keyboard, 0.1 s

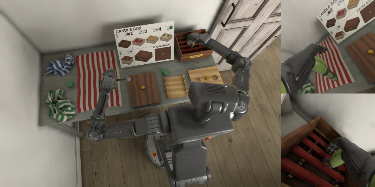R 374 1194 890, -1 100 5, -28 -5 96, 24, tips 16 26 124, 22 67 125, 5 62 124, -12 66 121, -27 63 110. L -179 1009 481, 0 100 0, 18 0 -98, 96, tips 15 12 123, 21 -106 124, 4 -106 125, -13 -107 122, -28 -104 102. Base. Camera 2052, -2 93 36, 100 2 0

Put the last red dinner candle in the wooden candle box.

R> z6
